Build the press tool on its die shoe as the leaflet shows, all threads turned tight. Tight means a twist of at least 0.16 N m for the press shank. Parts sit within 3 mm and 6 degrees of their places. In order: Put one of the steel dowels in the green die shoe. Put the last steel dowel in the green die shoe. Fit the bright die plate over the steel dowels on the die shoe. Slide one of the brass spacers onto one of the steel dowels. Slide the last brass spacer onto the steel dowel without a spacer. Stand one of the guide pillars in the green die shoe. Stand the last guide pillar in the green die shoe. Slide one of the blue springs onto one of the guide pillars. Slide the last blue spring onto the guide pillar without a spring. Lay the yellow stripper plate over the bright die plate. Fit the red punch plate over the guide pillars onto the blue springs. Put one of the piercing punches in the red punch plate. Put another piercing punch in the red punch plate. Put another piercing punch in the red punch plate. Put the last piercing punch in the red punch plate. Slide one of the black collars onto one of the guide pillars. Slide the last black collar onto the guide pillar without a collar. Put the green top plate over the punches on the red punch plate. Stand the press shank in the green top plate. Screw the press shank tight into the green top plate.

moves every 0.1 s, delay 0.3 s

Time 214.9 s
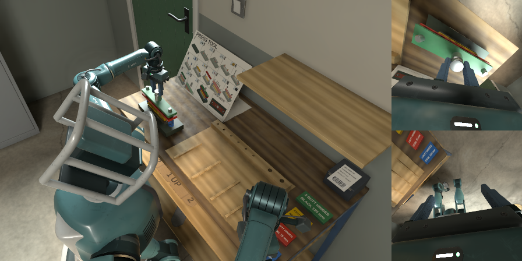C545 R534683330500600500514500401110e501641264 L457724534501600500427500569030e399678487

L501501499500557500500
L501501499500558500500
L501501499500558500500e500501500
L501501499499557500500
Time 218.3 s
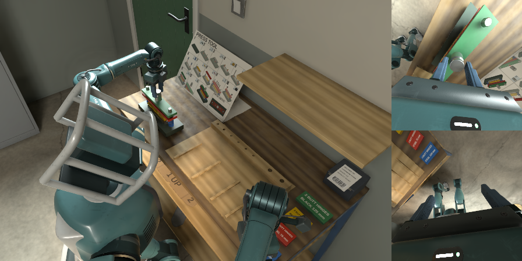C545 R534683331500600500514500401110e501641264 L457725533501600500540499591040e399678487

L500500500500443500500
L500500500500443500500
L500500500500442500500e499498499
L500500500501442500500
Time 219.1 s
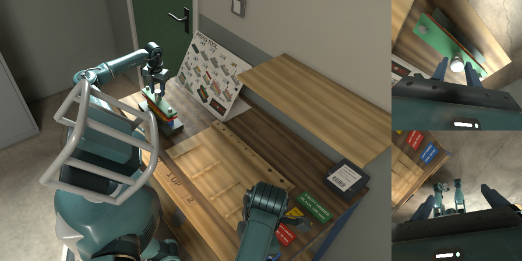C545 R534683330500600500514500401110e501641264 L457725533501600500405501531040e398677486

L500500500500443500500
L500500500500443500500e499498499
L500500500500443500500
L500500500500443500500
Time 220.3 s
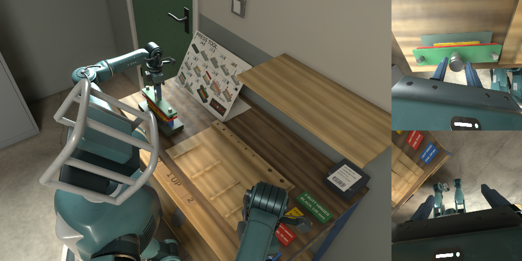C545 R534683330500600500514500401110e501641264 L457725534501600501537500407040e398673486

L499501500499495500500e501483497
L497501499499495500500e505466494
L498500499499495500500e511451490
L501498500501499500479e517452491
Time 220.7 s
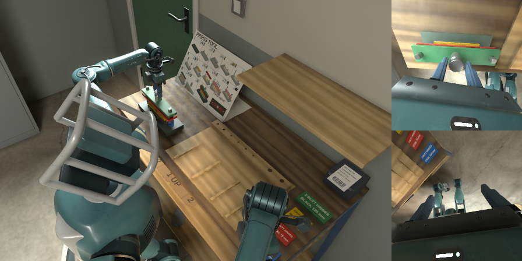C545 R534683331500600500514500401110e501641264 L457725533501600501545500411040e399672486

L502498501501513500500e512474495
L501500501500529500500
L501501500500544499500
L501501500500553499500
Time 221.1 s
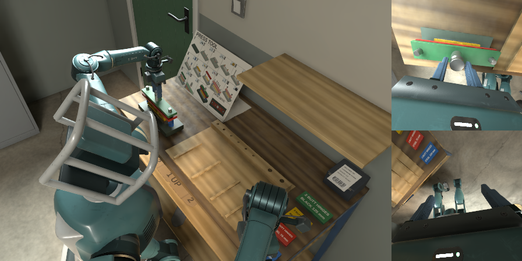C545 R534683330500600500514500401110e501640264 L457725533501600500550500413036e403655483

L501501500499556500500e495513503
L501501499499557500500
L501501499500557500500
L501501499500557500500
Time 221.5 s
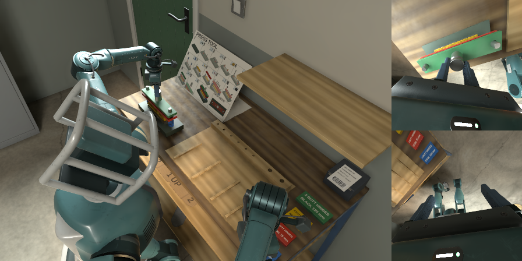C545 R534683331500600500514500401110e501641264 L457725534501600501495501400031e403656483

L501501499500558500500e497511503
L501501498500558500500
L500501498500558501500
L500501498500557501500e498509502
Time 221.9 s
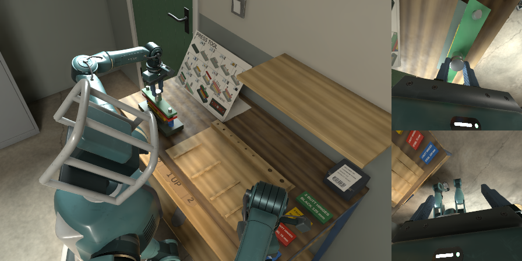C545 R534683331500600500514500401110e501641264 L457725534501600501424501435031e401660484

L500501498499557501500
L500501498499558501500
L499501498500558501500
L499501499500557501500e498510502
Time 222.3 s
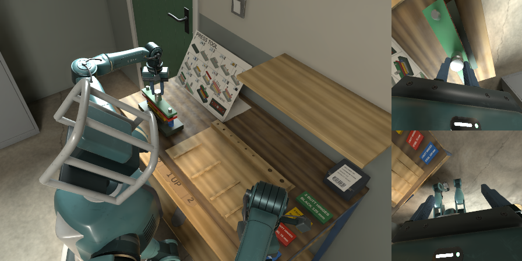C545 R534683331500600500514500401110e501640264 L457725534502600501401502513031e400663484

L499501499500557501500
L499501499500558501500
L499501499500557501500
L499501500500557501500
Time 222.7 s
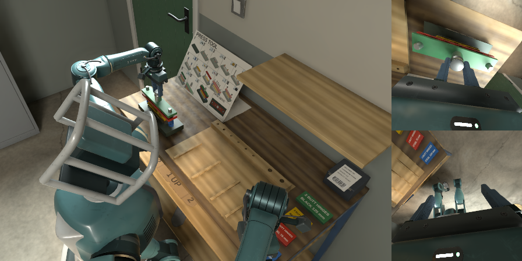C545 R534683330500600500514500401110e501640264 L458725534502600500443501582031e399666485

L499501500500557500500e499507501
L499501500500557500500
L499501501500557500500
L499501501500557500500e499506501
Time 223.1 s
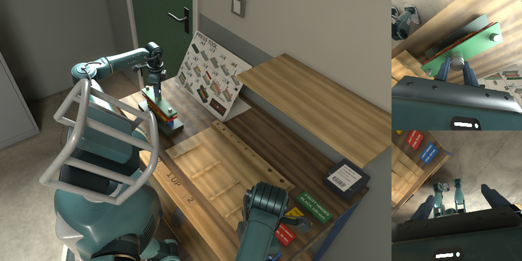C545 R534683330500600500514500401110e501640264 L458725533501600500522500597031e399668485

L499501501500557500500
L500501501500556500500
L500501501500550500500
L500501501500542500500
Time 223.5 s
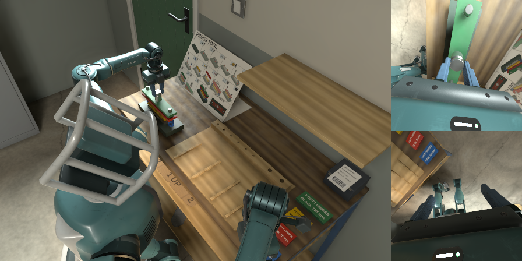C545 R534683330500600500514500401110e501641264 L457725533501600500587499549031e399671486

L500501501500534499500e500504501
L500501501500525499500
L501501501500513500500
hold
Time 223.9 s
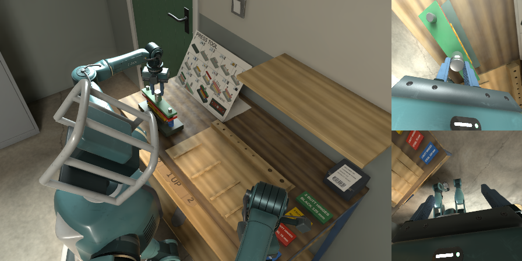C545 R534683330500600500514500401110e501641264 L457725533501600500598499480031e399672486

hold
L500501501500487499510
L500501501500472499500
L500500500500457500500e500499500
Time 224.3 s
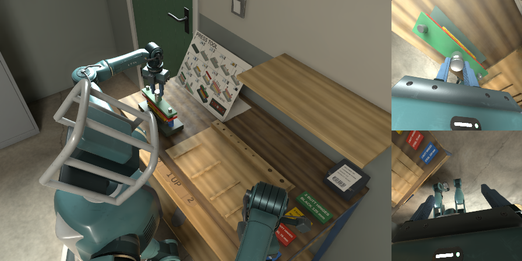C545 R534683330500600500514500401110e501641264 L457725533500600500591500458031e399672486

L500500500500448500500
L500500500500444500500
L500500500500443500500e500497499
L500499500500443500500
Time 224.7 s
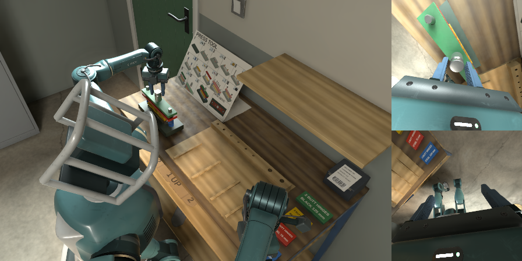C545 R534683331500600500514500401110e501641264 L457725533501600500600499493041e399672486

L500500500500443500500
L500500500500443500500e500495499
L500500500500443500500
L500500500500442500500
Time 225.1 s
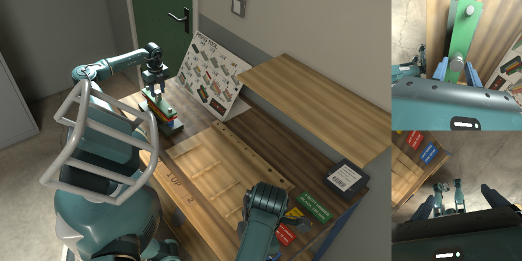C545 R534683330500600500514500401110e501641264 L457725533501600500574499568041e399671485

L500500500500442500500e500496499
L500500500500443500500
L500500500500443500500
L500500500500443500500e501494499
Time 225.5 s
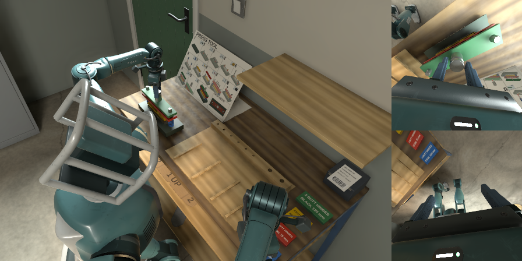C545 R534683331500600500514500401110e501641264 L457725533501600500500500600041e399668485

L500500500500443500500
L500500500500443500500
L500500500500442500500e502494499
L500500500500443500500
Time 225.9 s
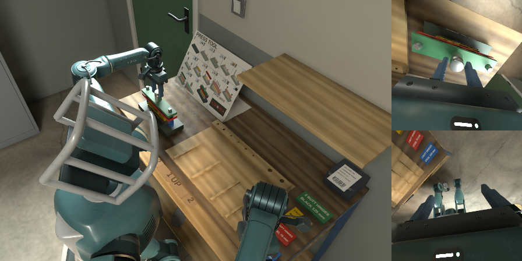C545 R534683330500600500514500401110e501640264 L457725533501600500426501567041e400666485

L500500500500443500500
L500500500500442500500e502493499
L500500500500443500500
L499500500500443500500
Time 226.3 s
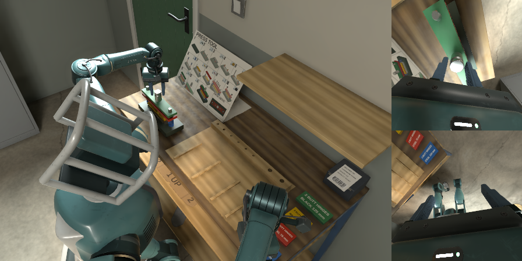C545 R534683330500600500514500401110e501641264 L457725533501600500400501491041e400663484

L500500500500443500500
L500500500500443500500e504493499
L500500500500444500500
L500500500500449500500
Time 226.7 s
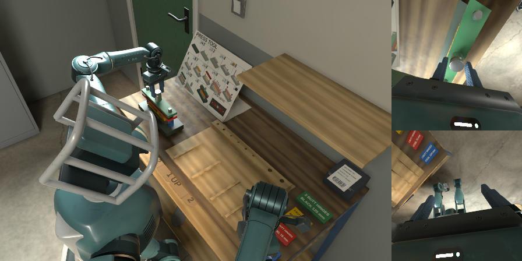C545 R534683331500600500514500401110e501640264 L457725534501600501440501420041e401659483

L500500500500456500500
L500500500500464500500
L500500500500476500479e501498499
L500500500500499500500
